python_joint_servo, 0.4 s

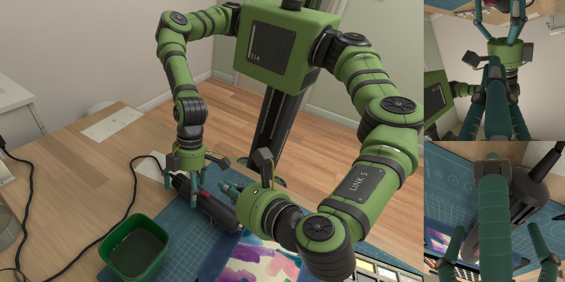R joints 94 -3 -116 66 -82 53 -83, 549 96 30, 20 19 -96, -44 -86 -26, 102. L joints 86 41 -102 44 -21 93 -90, 542 207 156, -21 -86 -47, 97 -10 -24, 2. Torso joints 644. Camera 801 376 544, -58 -49 -65, -69 71 8
right.servo_j([1.635, -0.047, -2.027, 1.159, -1.437, 0.924, -1.456])
right.gripper.move(0.102)
left.servo_j([1.501, 0.713, -1.779, 0.777, -0.373, 1.628, -1.570])
left.gripper.move(0.002)
torso.move(0.644)

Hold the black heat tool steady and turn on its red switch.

right.servo_j([1.636, -0.047, -2.027, 1.160, -1.437, 0.924, -1.455])
left.servo_j([1.463, 0.755, -1.790, 0.839, -0.312, 1.548, -1.352])
left.gripper.move(0.000)
